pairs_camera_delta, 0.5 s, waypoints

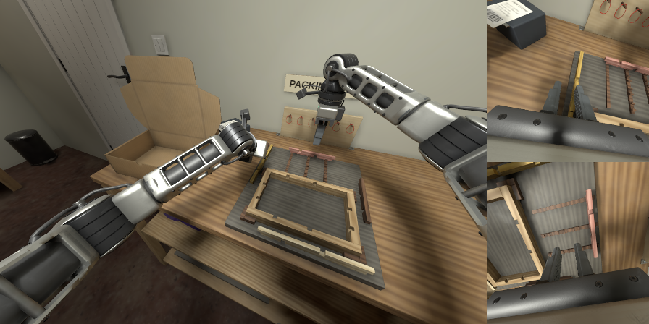R 247 -77 543, -1 79 61, 39 -56 73, 24. L 41 -38 565, 28 6 96, 93 22 -28, 24. Base. Camera 412, 0 -79 -61

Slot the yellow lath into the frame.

R: position x=+0 y=+0 z=+1 rotation rx=+0.2 ry=+0.1 rz=+0.0 | L: position x=+29 y=-1 z=+16 rotation rx=+0.4 ry=+2.4 rz=+1.4 | base forward=+0 left=+0 turn_left=+0.0
